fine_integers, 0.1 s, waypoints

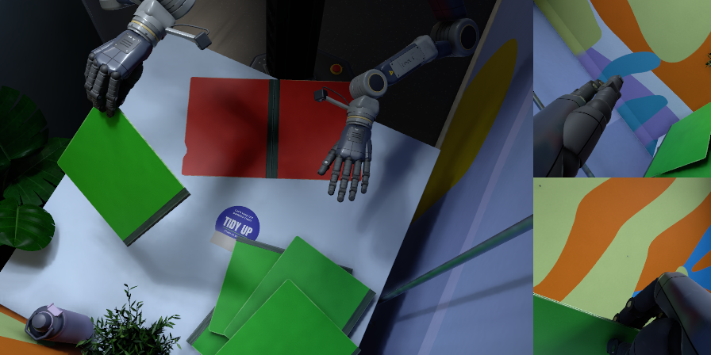R 380 -564 1225, 45 -57 -69, 43 -54 73, 0, tips 15 38 124, 22 51 125, 4 52 124, -12 50 121, -27 49 110. L 571 -160 951, 60 -39 -70, -58 39 -71, 29, tips 55 -104 74, 26 -143 97, 4 -153 102, -18 -145 97, -40 -123 85. Camera 889 -438 2089, -32 11 -94, 32 95 0
38003,-56449,122519,22198,7797,3348,0,1533,3828,12379,2198,5118,12549,429,5163,12428,-1177,5033,12127,-2720,4936,10967,57133,-16042,95069,-12199,22913,-9583,2943,5536,-10381,7419,2640,-14346,9661,435,-15303,10216,-1790,-14508,9720,-3954,-12305,8481

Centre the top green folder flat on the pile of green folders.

37546,-57105,122801,22285,7695,3247,0,1886,5427,11781,1967,3689,11910,439,4963,12334,-1142,4618,11938,-2800,5031,10968,57442,-16824,95287,-12293,22864,-9672,2944,5544,-10376,7421,2675,-14313,9718,439,-15313,10205,-1718,-14509,9770,-4019,-12247,8512
